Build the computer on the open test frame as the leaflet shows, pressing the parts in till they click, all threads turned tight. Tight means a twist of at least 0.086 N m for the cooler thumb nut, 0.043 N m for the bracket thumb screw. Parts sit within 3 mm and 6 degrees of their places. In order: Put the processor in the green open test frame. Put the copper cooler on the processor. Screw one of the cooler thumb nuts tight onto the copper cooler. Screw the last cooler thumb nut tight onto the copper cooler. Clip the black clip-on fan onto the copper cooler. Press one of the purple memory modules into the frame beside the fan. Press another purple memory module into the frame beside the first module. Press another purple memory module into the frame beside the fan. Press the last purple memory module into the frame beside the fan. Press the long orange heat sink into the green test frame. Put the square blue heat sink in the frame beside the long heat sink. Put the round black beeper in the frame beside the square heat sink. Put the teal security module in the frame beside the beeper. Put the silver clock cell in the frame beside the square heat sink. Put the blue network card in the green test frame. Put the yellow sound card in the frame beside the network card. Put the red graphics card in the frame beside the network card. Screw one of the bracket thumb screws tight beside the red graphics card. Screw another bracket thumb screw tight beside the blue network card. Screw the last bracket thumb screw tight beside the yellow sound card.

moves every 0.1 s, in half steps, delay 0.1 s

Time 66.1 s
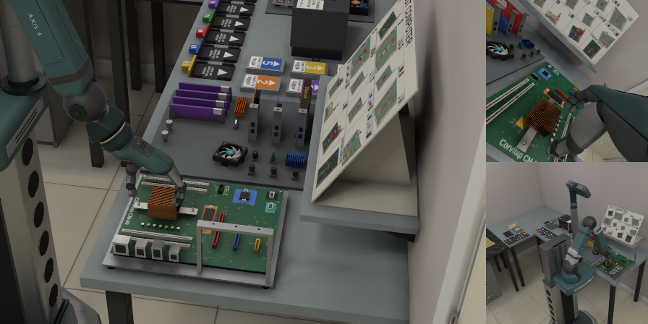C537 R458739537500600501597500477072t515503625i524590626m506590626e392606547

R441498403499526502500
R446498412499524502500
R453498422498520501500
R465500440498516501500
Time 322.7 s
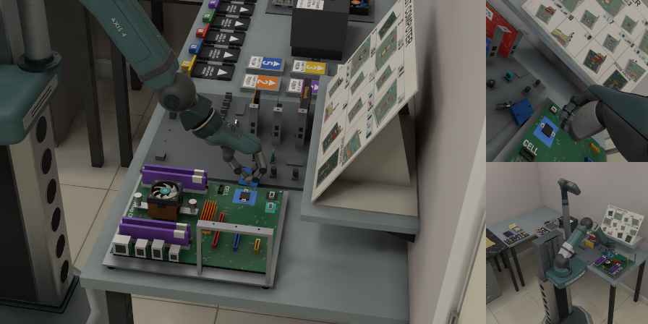C537 R503743558510599498598490485000t517548618i523556623m506555621e414624568

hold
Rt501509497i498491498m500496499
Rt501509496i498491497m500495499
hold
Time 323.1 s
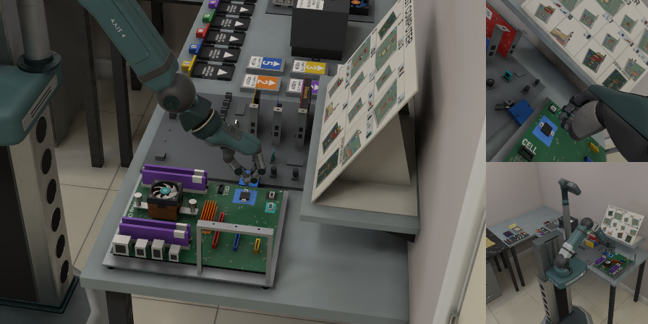C537 R503743558510599498598490485000t517548619i523555624m506553622e414624568

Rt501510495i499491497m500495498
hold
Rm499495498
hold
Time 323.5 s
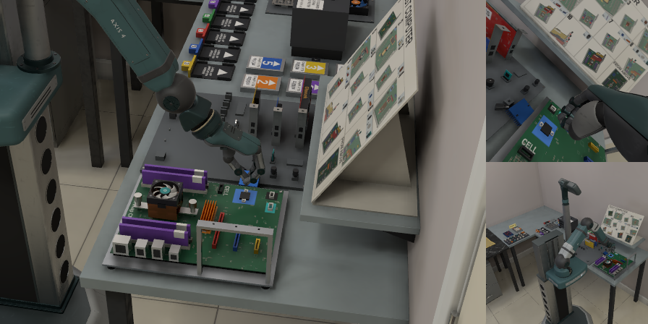C537 R503743558510599498598490485000t517548619i524554624m506551622e414624568

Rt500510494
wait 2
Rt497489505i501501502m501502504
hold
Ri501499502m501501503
